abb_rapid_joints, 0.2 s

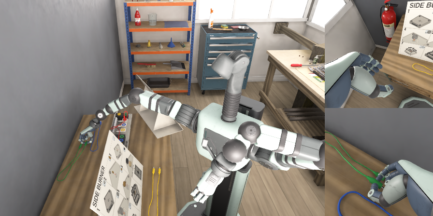R joints 136 71 -38 55 -34 -19 0, 392 -715 882, 33 31 -89, 69 -73 1, 2, tips 17 28 91, 16 47 92, 5 37 53, -9 36 47. L joints 148 39 74 116 66 -29 15, 410 81 1169, -23 -44 -87, -94 -12 31, 44, tips 12 -11 104, 17 -67 105, 3 -68 105, -11 -68 102. Torso joints 721. Base. Camera 881 337 1839, -63 -55 -55, -66 75 -1
T_ROB_R: MoveAbsJ [135.6,71.0,-37.9,55.1,-34.4,-19.4,-0.3], vmax, fine, tool0;
T_ROB_R: g_MoveTo 2.0;
T_ROB_R: Set_thumb [16.6,27.8,90.8];
T_ROB_R: Set_index [16.1,47.3,92.3];
T_ROB_R: Set_middle [5.5,37.5,52.9];
T_ROB_R: Set_ring [-8.7,36.0,46.8];
T_ROB_L: MoveAbsJ [148.0,39.1,74.2,116.1,66.2,-29.3,15.3], vmax, fine, tool0;
T_ROB_L: g_MoveTo 43.5;
T_ROB_L: Set_thumb [12.4,-11.3,103.9];
T_ROB_L: Set_index [17.2,-67.2,105.0];
T_ROB_L: Set_middle [3.3,-67.6,104.9];
T_ROB_L: Set_ring [-10.7,-68.1,102.0];
Set_torso [721.3];
Set_base [0.0,0.0,0.0];

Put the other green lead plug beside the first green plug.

T_ROB_R: MoveAbsJ [128.2,77.3,-26.6,46.2,-32.1,-25.5,-3.3], vmax, fine, tool0;
T_ROB_R: g_MoveTo 0.0;
T_ROB_R: Set_thumb [17.3,33.1,88.8];
T_ROB_R: Set_index [16.3,42.7,89.1];
T_ROB_R: Set_middle [5.5,37.0,53.5];
T_ROB_R: Set_ring [-8.6,35.5,46.9];
T_ROB_L: MoveAbsJ [148.0,39.0,74.1,116.0,66.2,-29.3,15.3], vmax, fine, tool0;
T_ROB_L: g_MoveTo 44.0;
T_ROB_L: Set_thumb [12.5,-11.4,104.0];
T_ROB_L: Set_index [17.0,-67.1,105.0];
T_ROB_L: Set_middle [3.3,-67.7,104.8];
T_ROB_L: Set_ring [-10.3,-68.0,102.1];
